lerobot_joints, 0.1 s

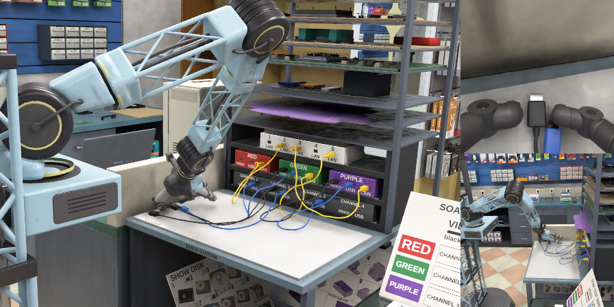R joints 27 63 45 122 -3 -9 5, 644 269 26, 26 61 -75, 96 -22 15, 27, tips 0 -26 158, 30 122 159, 0 24 160, -30 125 157. Torso joints 630. Base. Camera -443 -998 579, 71 67 -23, 69 -72 3
{"j1.pos": 27.5, "j2.pos": 63.3, "j3.pos": 45.1, "j4.pos": 121.6, "j5.pos": -3.0, "j6.pos": -9.2, "j7.pos": 4.8, "grip.pos": 18, "thumb_x.pos": 0.0, "thumb_y.pos": -26.3, "thumb_z.pos": 157.7, "index_x.pos": 30.3, "index_y.pos": 122.2, "index_z.pos": 159.2, "middle_x.pos": 0.0, "middle_y.pos": 24.1, "middle_z.pos": 160.1, "ring_x.pos": -30.3, "ring_y.pos": 124.6, "ring_z.pos": 156.7, "t1.pos": 629.9, "forward.pos": 0.0, "left.pos": 0.0, "turn_left.pos": 0.0}

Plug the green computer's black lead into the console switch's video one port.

{"j1.pos": 27.3, "j2.pos": 64.1, "j3.pos": 44.9, "j4.pos": 121.4, "j5.pos": -3.7, "j6.pos": -9.1, "j7.pos": 4.3, "grip.pos": 18, "thumb_x.pos": 0.0, "thumb_y.pos": -26.3, "thumb_z.pos": 157.8, "index_x.pos": 30.3, "index_y.pos": 126.8, "index_z.pos": 154.6, "middle_x.pos": 0.0, "middle_y.pos": 24.3, "middle_z.pos": 160.0, "ring_x.pos": -30.3, "ring_y.pos": 125.0, "ring_z.pos": 156.7, "t1.pos": 630.0, "forward.pos": 0.1, "left.pos": 0.0, "turn_left.pos": 0.0}
